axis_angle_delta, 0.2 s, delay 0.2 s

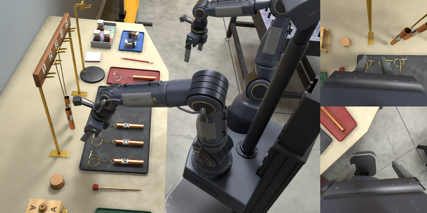R 391 -212 154, 0 0 -100, 0 -100 0, 110. L 450 422 126, 40 24 -89, 51 -86 0, 41. Camera -98 844 966, 36 -60 -72, -81 -58 8

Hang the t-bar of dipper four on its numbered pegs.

right position: 0.0 0.0 0.0
left position: -0.1 1.0 -7.6; rotation: -0.53 0.85 -0.04 10.4
